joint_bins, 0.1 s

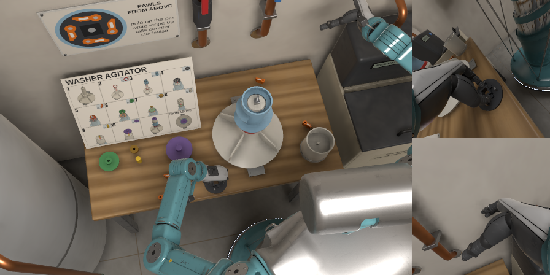R joints 39 66 -12 119 42 -70 107, 568 -377 451, 66 48 -57, 59 -81 0, 96, tips 15 -12 123, 21 106 124, 4 107 126. L joints 42 30 -62 81 81 -65 -75, 392 101 24, 0 1 -100, 30 95 0, 12, tips 15 -28 125, 15 -66 126, 7 -44 67. Torso joints 313. Base. Camera 109 316 1541, 27 -17 -95, -52 -86 0

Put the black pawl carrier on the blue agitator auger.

128 128 128 128 128 128 128 255 128 128 128 128 128 128 128 128 128 129 129 128 131 128 127 130 0 128 128 128 128 128 128 128 128 128 128 128 128 128
